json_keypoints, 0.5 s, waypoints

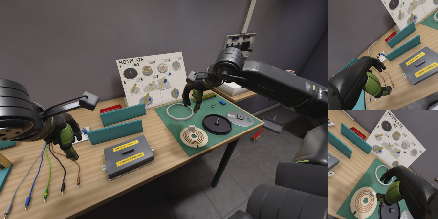R 414 -375 1016, 0 0 -100, 100 -9 0, 35, tips 15 22 124, 23 72 125, 6 72 125, -10 40 66, -22 40 59. L 424 35 1029, -1 0 -100, -100 10 1, 52, tips 15 -14 124, 24 -80 125, 6 -81 125, -10 -40 66, -22 -39 60. Base. Head -32 36. Camera 96 -48 1322, 69 -43 -59, -53 -85 0
{"right": {"points": [414.9, -375.3, 1135.9, 386.8, -372.9, 1016.0, 442.1, -377.6, 1015.8], "thumb": [14.8, 21.5, 124.4], "index": [23.3, 72.2, 125.2], "middle": [6.1, 71.8, 125.1], "ring": [-9.7, 40.0, 65.8], "little": [-21.6, 39.6, 59.2]}, "left": {"points": [424.7, 35.4, 1148.5, 388.1, 38.6, 1028.7, 459.6, 31.8, 1028.3], "thumb": [15.4, -13.6, 124.2], "index": [24.1, -80.0, 125.1], "middle": [6.2, -80.7, 125.2], "ring": [-9.7, -40.1, 66.0], "little": [-21.7, -38.7, 59.8]}, "base": [0.0, 0.0, 0.000], "head": [-0.557, 0.627]}

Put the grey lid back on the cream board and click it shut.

{"done": true}
